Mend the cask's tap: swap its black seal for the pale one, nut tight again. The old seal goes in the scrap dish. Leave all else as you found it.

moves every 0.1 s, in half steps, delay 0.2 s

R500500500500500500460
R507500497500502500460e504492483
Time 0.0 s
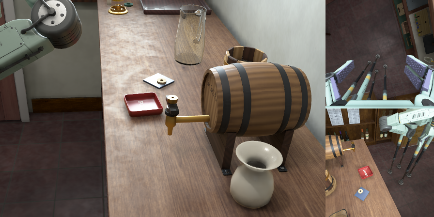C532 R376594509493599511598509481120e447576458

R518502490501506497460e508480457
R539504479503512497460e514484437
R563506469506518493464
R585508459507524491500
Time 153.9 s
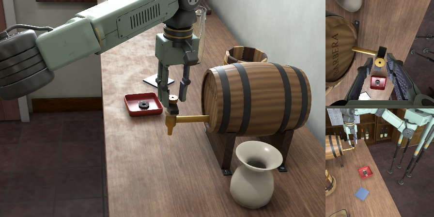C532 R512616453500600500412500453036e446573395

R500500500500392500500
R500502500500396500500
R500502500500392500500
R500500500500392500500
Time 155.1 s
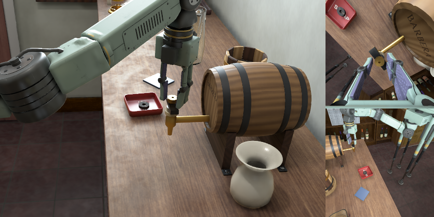C532 R512616453500600500593500463036e450582395

hold
R500500500500500500464
hold
hold
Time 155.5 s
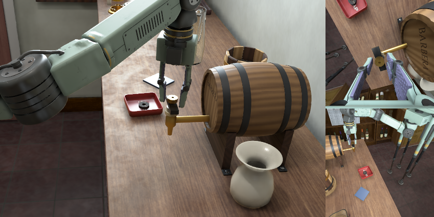C532 R512616453500600500598500482036e450583395

hold
hold
hold
hold
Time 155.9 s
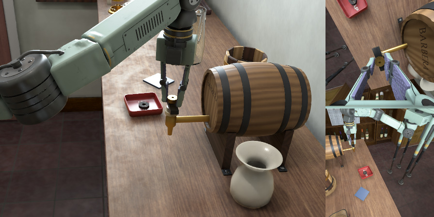C532 R512616453500600500598500482024e450583395

hold
hold
hold
R502500499500526500500
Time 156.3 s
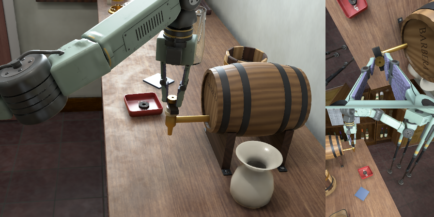C532 R512616454500600500598500482023e450583395

R502500499500570500500
R502500499500606500500e497494499
R501500497500620500500
R502500499499620498500
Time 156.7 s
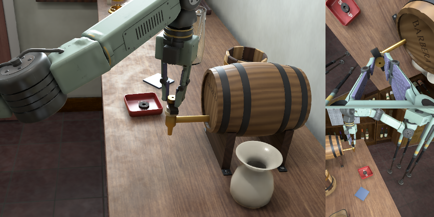C532 R512616454499600500589501455024e450582395

R501500497498622501500
R499500498500624500500
R502500499500622500500
R499500498498596501500
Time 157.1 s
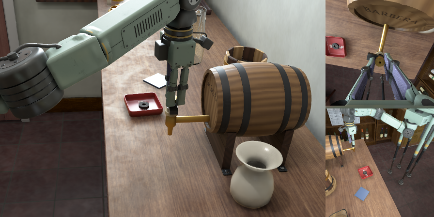C532 R512616454500600500527500404024e449580394

R502500499500554500500
hold
hold
hold
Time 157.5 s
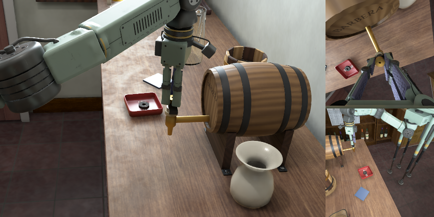C532 R512616454500600501475500403023e448577395

R500500500499502498514
hold
hold
R500500500
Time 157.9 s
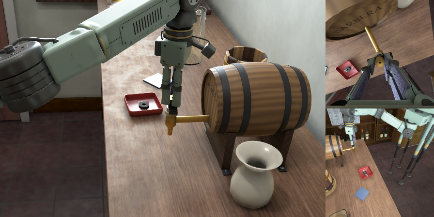C532 R512616454500600500474500403024e448577394

hold
hold
R500500500500476500500
R500500500500432500500
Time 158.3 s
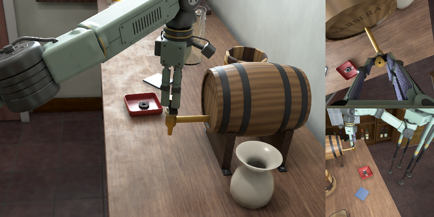C532 R512616453500600500473500404037e448577394

R500500500500398500500
R500500500500386500500
R500500500500410500500
R500500500500454500500
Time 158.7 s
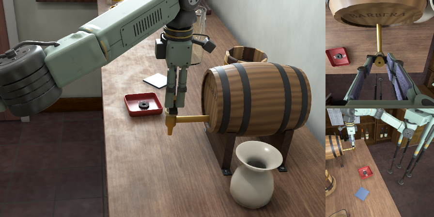C532 R512616453500600501524500403037e448579394

hold
hold
R500500500500500500463
hold
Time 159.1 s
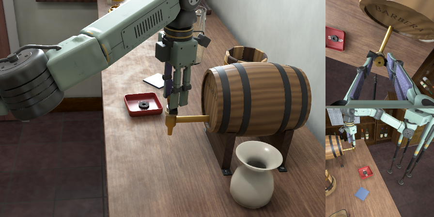C532 R512616453500600501552500415037e449581394

hold
hold
hold
hold
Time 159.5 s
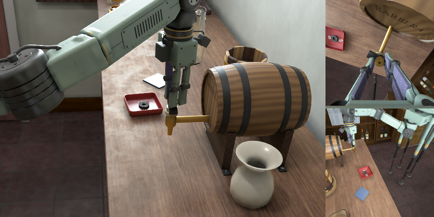C532 R512616454500600501553500415024e449581394

hold
hold
hold
hold
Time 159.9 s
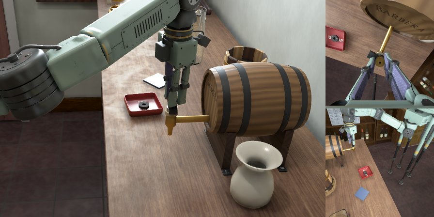C532 R512616454500600501553500415023e449581394

R501500497498526501500
R501500497498570501500
R502500499500606500500
R502500499500618500500
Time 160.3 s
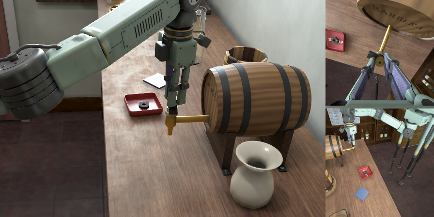C532 R512616454500600500543500410023e449580394

R499500498500598500500
R502500499499552498500
R502500499
hold
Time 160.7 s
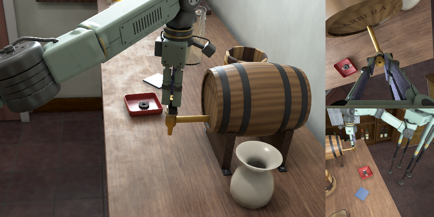C532 R512616454500600501477500403023e448577394

hold
R502500499500502500522
hold
hold
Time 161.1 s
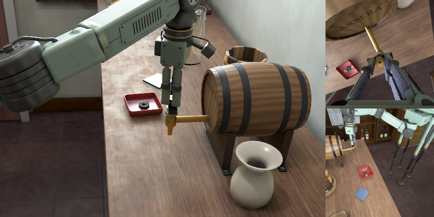C532 R512616454500600501474501403023e448577394

hold
hold
hold
R500494500499500498500
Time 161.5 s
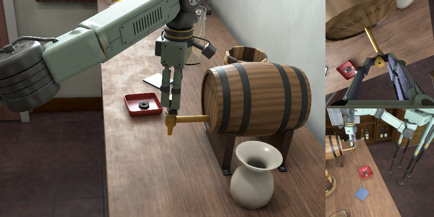C532 R513616453500600501473501404045e448577394

R500482500500500496500
R491474499501496491525
R479472496501490487500
R462476492499482483500
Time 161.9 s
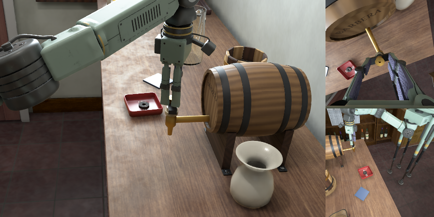C532 R512613453502600501473501404045e447576394

R448482490498476479500e462490438
R437486490497470477500
R434488489498470479500
R434486489498468479500e461508439
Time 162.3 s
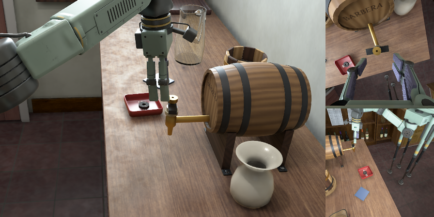C532 R504609452515599501487503401070e441573385

R434488489498470481500e474530444
R443490489497474484500e480532452
R460492493497482488500
R477496497499488494500
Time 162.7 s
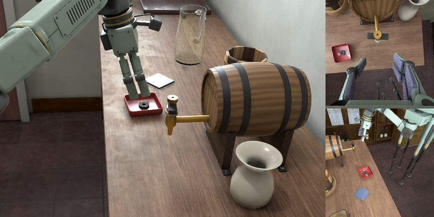C532 R490606450530595504509501400070e433575372

hold
hold
hold
hold
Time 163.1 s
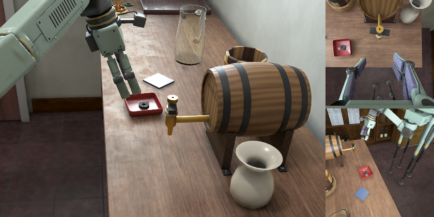C532 R486606449534594506517500401070e430577367

hold
hold
hold
hold
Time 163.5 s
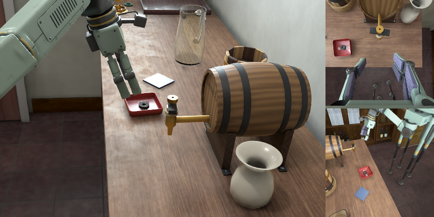C532 R486606449534594506517500401070e430577367

hold
hold
hold
hold
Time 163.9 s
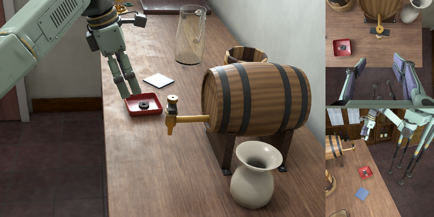C532 R486606449534594506517500401070e430577367

done
